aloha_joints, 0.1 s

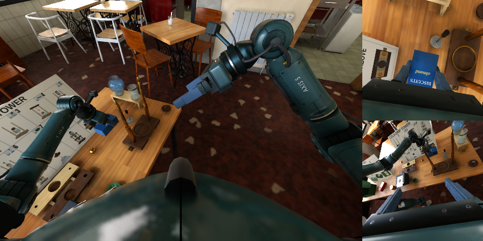R joints 55 31 -39 116 -91 83 5, 406 -13 373, 3 75 -66, 91 -29 -29, 110. L joints 25 35 -14 79 -135 75 -17, 550 359 78, 37 -15 -92, -37 -93 0, 53. Torso joints 474. Base. Head 0 50. Camera 107 0 618, 64 0 -77, 0 -100 0
[0.429, 0.612, -0.242, 1.382, -2.360, 1.316, -0.303, 0.48, 0.966, 0.535, -0.675, 2.023, -1.588, 1.450, 0.087, 1.00, 0.474, 0.000, 0.000, 0.000, -0.001, 0.872]

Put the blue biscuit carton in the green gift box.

[0.409, 0.691, -0.220, 1.525, -2.257, 1.418, -0.355, 0.39, 0.966, 0.536, -0.674, 2.024, -1.588, 1.450, 0.087, 1.00, 0.474, 0.000, 0.000, 0.000, -0.001, 0.872]
